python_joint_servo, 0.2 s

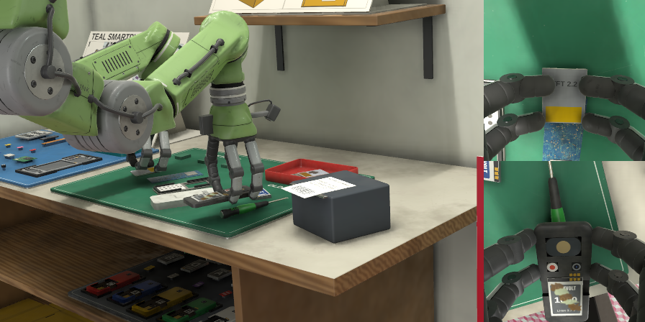R joints -13 -26 75 60 126 140 -111, 451 -113 874, 0 0 -100, -35 -94 0, 44, tips 18 -30 146, 18 29 146, -18 30 146, -18 -30 146. L joints -2 2 55 46 114 150 8, 509 202 852, -18 8 -98, 37 93 1, 17, tips 18 18 128, 18 -15 127, -18 -24 131, -18 23 130. Torso joints 708. Base. Camera -464 -1050 1245, 69 69 -24, 69 -72 -7
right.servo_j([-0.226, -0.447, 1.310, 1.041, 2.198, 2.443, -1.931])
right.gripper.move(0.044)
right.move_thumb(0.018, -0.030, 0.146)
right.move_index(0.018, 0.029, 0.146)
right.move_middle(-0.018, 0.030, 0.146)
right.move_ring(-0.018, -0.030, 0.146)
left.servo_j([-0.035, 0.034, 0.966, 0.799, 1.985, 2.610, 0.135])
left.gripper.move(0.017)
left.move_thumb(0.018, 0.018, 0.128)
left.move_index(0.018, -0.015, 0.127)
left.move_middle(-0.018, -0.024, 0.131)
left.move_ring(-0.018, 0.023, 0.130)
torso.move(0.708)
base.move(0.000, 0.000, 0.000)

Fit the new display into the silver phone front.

right.gripper.move(0.028)
right.move_thumb(0.018, -0.017, 0.142)
right.move_index(0.018, 0.010, 0.140)
right.move_middle(-0.018, 0.009, 0.140)
right.move_ring(-0.018, -0.010, 0.141)
left.servo_j([-0.088, 0.001, 1.012, 0.782, 2.006, 2.526, -0.098])
left.move_middle(-0.018, -0.015, 0.127)
left.move_ring(-0.018, 0.015, 0.127)
